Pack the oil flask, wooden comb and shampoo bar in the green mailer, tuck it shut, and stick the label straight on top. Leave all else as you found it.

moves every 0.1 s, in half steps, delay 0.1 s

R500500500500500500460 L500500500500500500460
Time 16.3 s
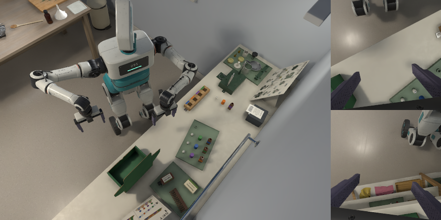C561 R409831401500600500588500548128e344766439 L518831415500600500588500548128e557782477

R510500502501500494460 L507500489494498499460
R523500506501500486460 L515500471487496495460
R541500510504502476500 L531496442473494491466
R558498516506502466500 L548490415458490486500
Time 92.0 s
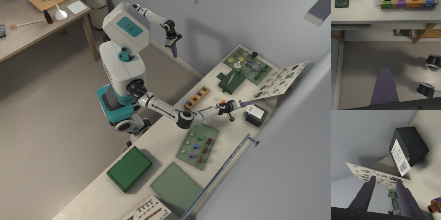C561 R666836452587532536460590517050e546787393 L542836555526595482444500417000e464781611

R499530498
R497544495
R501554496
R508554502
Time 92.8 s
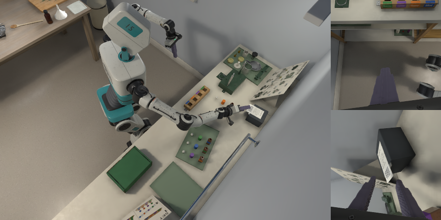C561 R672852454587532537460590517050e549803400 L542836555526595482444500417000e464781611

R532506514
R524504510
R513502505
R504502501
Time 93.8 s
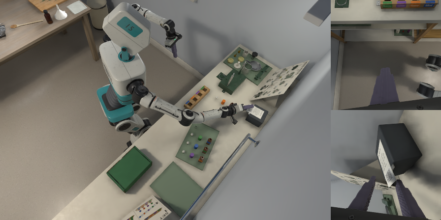C561 R677853456587532536460590517034e551806407 L542836555526595482444500417000e464781611

R500500500500500500477
hold
hold
hold
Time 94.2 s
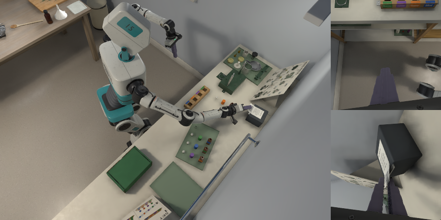C561 R677853456587532537460590517002e551806407 L542836555526595482444500417000e464781611

hold
hold
R500496500
R500486500
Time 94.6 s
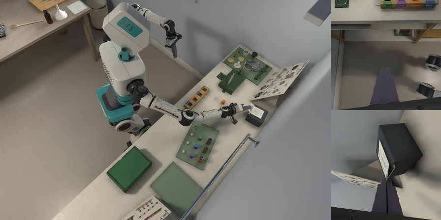C561 R677852456587532536460590517000e551806407 L542836555526595482444500417000e464781611

R500466500
R500448500
R500438500
R500438500
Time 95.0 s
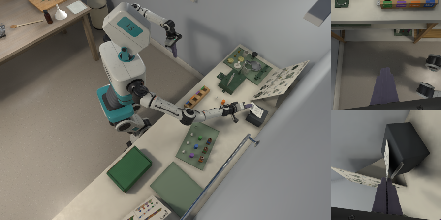C561 R677844456587532537460590517000e552796406 L542836555526595482444500417000e464781611

R500448500
R500464498
R500482500
R502494500
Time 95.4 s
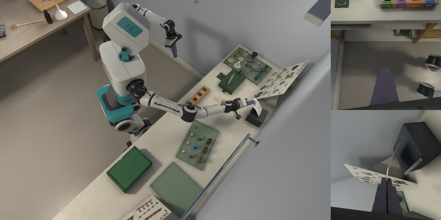C561 R677834456587532536460590517000e552788405 L542836555526595482444500417000e464781611

hold
hold
R498498501
R489498503500498500500
